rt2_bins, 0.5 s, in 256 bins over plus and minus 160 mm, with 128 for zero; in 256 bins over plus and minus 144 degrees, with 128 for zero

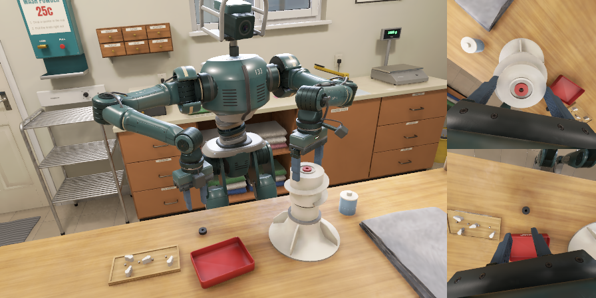R 421 -291 988, -1 -1 -100, -26 96 -1, 40. L 534 19 1084, 0 1 -100, 37 -93 0, 93. Base. Camera 1155 -410 1508, -87 26 -43, 32 95 -7

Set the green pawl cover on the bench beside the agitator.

0 128 128 128 128 128 128 162 128 128 159 128 128 128 59 128 128 128
